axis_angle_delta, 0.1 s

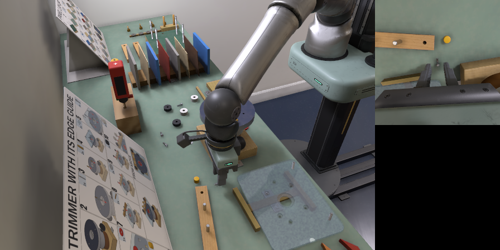R 623 358 36, 0 0 -100, -10 -100 0, 27. Base. Camera 837 805 641, -22 -72 -66, -94 33 -5

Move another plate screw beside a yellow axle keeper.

position: 0.0 0.0 -0.9; rotation: 0.00 0.00 -1.00 0.5; gripper: 2.0
base: 0.0 0.0 0.0
